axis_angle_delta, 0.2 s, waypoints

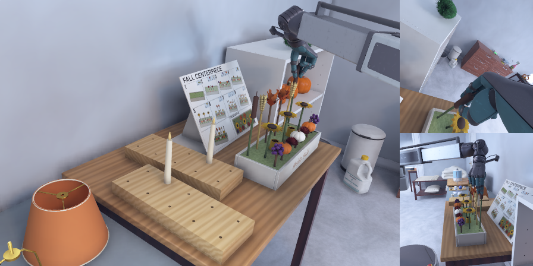R 358 -715 278, 0 0 -100, -71 -71 0, 9, tips 15 36 122, 23 63 123, 6 57 122, -8 30 73, -17 32 65. Base. Camera 509 574 579, 14 -89 -42, -98 -19 9

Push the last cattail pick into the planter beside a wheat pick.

position: -0.3 0.0 -1.5; rotation: -0.42 -0.87 -0.27 0.1; gripper: 0.5; thumb: 0.1 0.2 -0.1; index: 0.0 -0.1 -0.1; middle: 0.0 -0.1 0.0; ring: 0.0 0.0 -0.1; little: 0.1 0.0 0.0
base: 0.0 0.0 0.0
